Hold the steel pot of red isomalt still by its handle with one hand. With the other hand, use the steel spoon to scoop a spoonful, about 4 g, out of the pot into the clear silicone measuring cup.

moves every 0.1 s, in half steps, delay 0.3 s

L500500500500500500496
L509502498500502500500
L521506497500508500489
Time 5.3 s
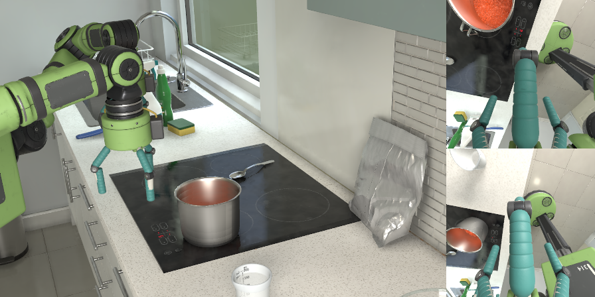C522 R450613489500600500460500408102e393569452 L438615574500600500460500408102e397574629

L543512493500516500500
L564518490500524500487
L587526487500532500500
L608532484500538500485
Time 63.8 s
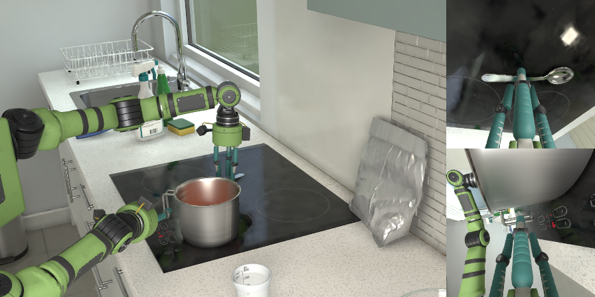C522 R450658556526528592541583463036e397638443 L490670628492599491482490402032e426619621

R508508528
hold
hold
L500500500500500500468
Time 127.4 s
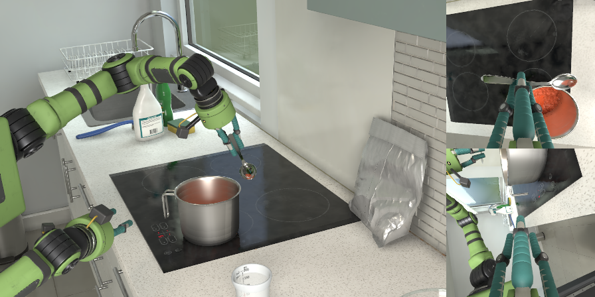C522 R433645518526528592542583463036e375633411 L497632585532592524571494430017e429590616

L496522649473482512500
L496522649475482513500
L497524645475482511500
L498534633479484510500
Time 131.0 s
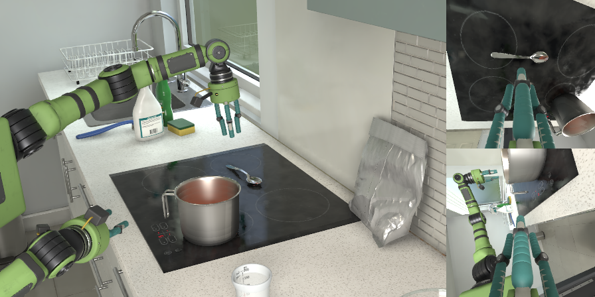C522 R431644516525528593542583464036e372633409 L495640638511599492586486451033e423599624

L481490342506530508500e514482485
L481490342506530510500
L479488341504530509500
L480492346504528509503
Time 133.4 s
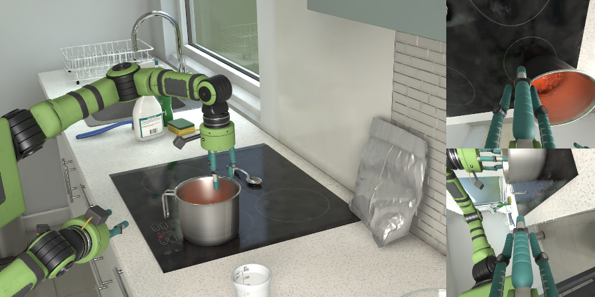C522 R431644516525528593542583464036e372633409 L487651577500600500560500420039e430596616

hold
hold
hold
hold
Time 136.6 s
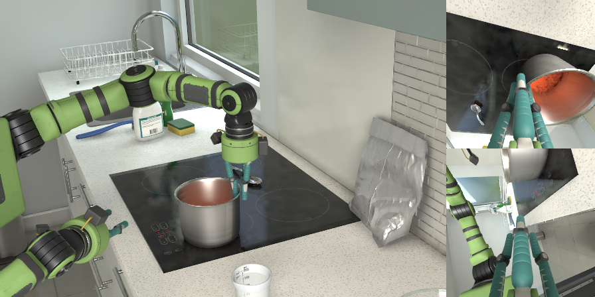C522 R431644516525528593542583464036e372633409 L499651557498600500450499413012e442594596

L501502488499516496500
L501502494499508496526
hold
hold
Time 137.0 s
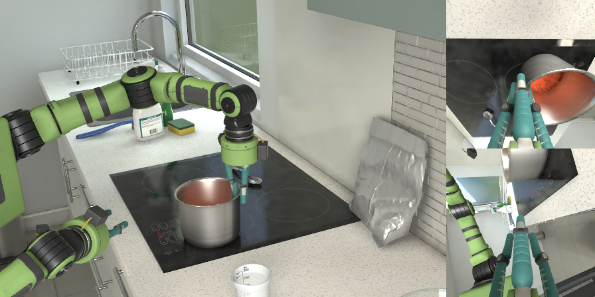C522 R431644516525528593542583464036e372633409 L499651553498600501434499425012e443594594

hold
hold
hold
hold
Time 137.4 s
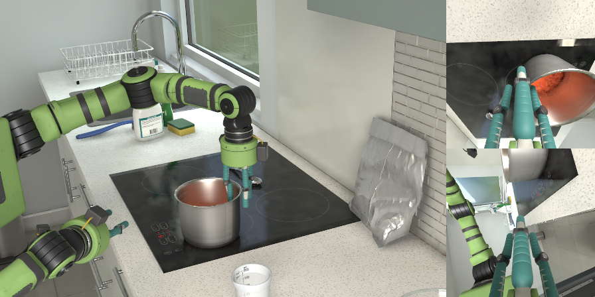C522 R431644516525528593542583464036e372633409 L499651553500600500433500426038e443594594

hold
hold
hold
hold
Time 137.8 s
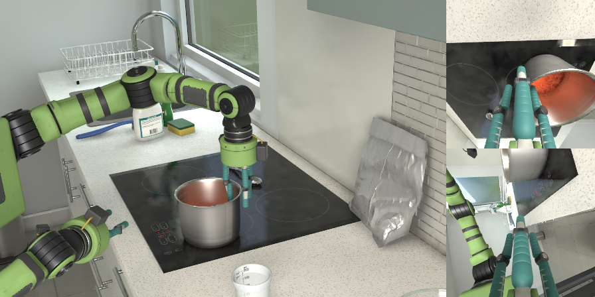C522 R431644516525528593542583464036e372633409 L499651553500600500433500426038e443594594

hold
hold
hold
hold
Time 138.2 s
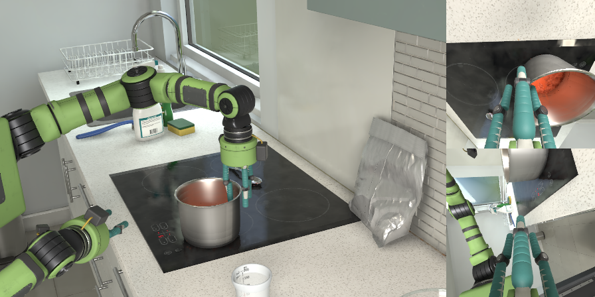C522 R431644516525528593542583464036e372633409 L499651553500600500433500426038e443594594

hold
hold
hold
hold
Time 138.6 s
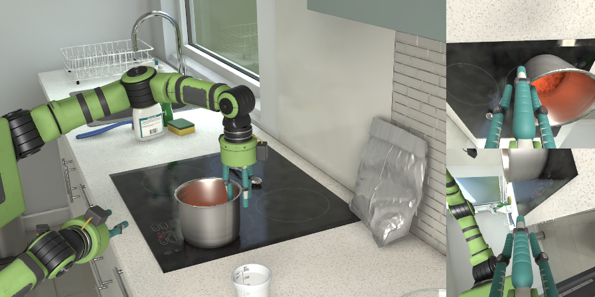C522 R431644516525528593542583464036e372633409 L499651553500600500433500426038e443594594

hold
hold
hold
hold
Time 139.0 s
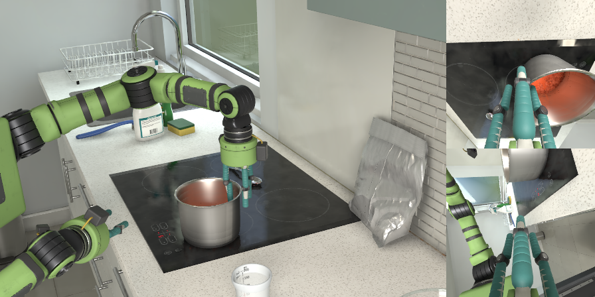C522 R431644516525528593542583464036e372633409 L499651553500600500433500426038e443594594

hold
hold
hold
R500500500500500500540 L500486500
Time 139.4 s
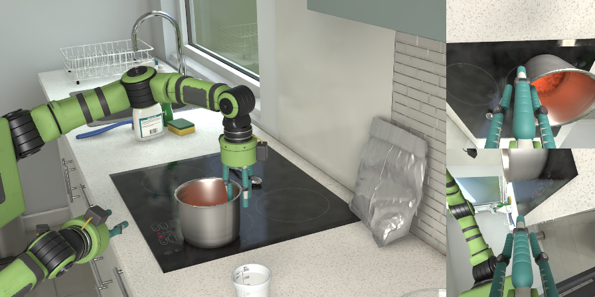C522 R431644516525528593542583464036e372633409 L499651553500600500433500426038e443594594

R500500500500500500540 L500468500
R500500500500500500540 L498440501
R500500500500500500540 L488422506500500500521
R498500500500500500529 L460418522e474464533
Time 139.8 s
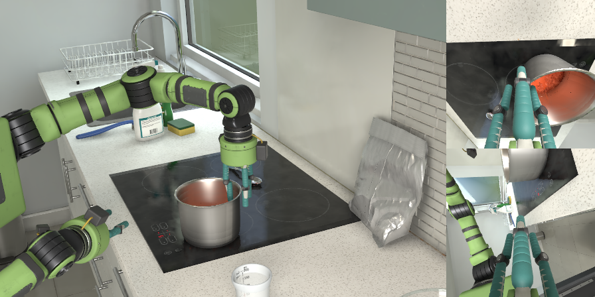C522 R431644516525528593542583464041e372633409 L499650553500600500433500426038e443594594

L428422537500500500540
L400434553500500500527
L388442558500500500521
L395454556
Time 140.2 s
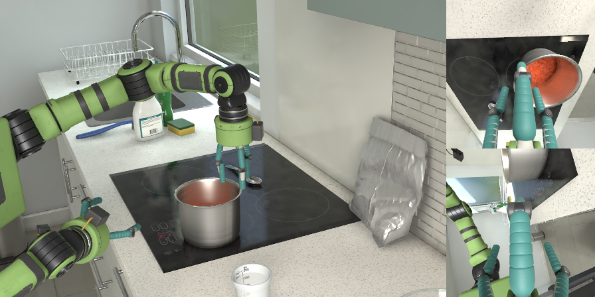C522 R432645516525528593542583464102e372633409 L496638555500600500433500426065e441590595

L411462547501500502511
L433472534
L451480524
L472490514
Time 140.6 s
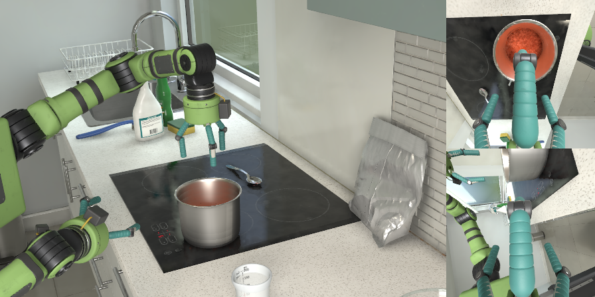C522 R431644516525528593542583464102e372633409 L478628564501600500433501426099e432588611

hold
hold
L500500500
hold
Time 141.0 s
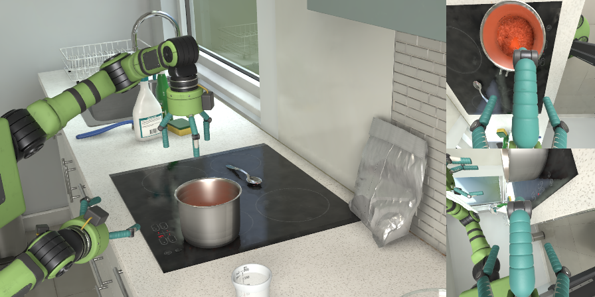C522 R431644516525528593542583464102e372633409 L471625568501600500433501426102e427590617

hold
hold
hold
hold
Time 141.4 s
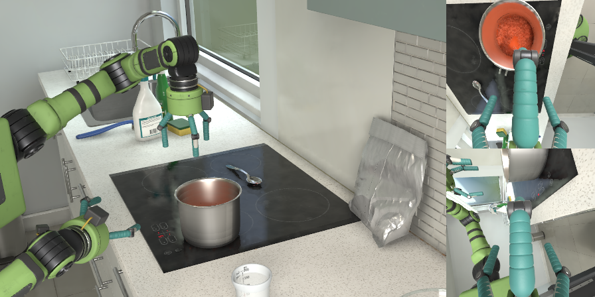C522 R431644516525528593542583464102e372633409 L471625568500600500433500426102e427590618

hold
hold
hold
hold
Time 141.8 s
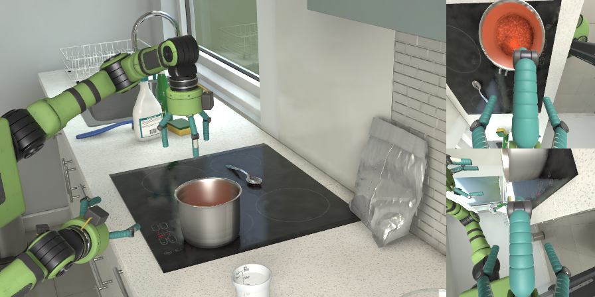C522 R431644516525528593542583464102e372633409 L471625568500600500433500426102e427590618

hold
hold
hold
hold
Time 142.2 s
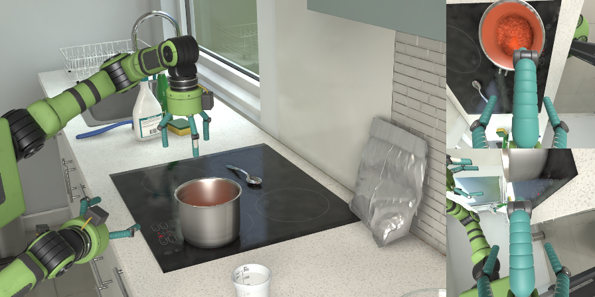C522 R431644516525528593542583464102e372633409 L471625568500600500433500426102e427590617

hold
hold
hold
hold
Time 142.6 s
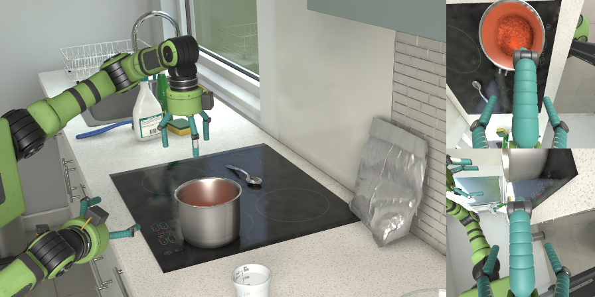C522 R431644516525528593542583464102e372633409 L471625568500600500433500426102e427590617

hold
hold
hold
hold
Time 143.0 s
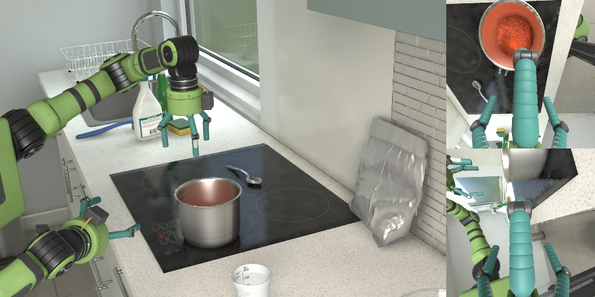C522 R431644516525528593542583464102e372633409 L471625568500600500433500426102e427590617

hold
hold
hold
hold
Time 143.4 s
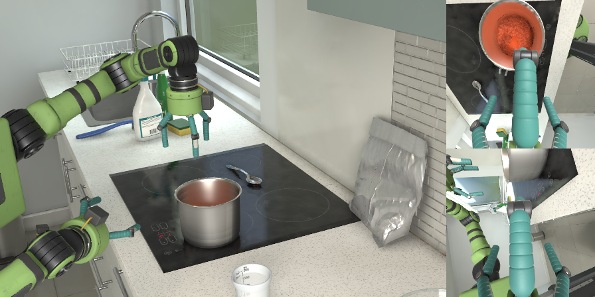C522 R431644516525528593542583464102e372633409 L471625568500600500433500426102e427590617

hold
hold
hold
hold
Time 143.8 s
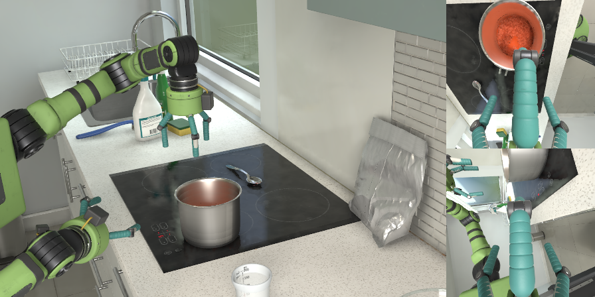C522 R431644516525528593542583464102e372633409 L471625568500600500433500426102e427590617

done
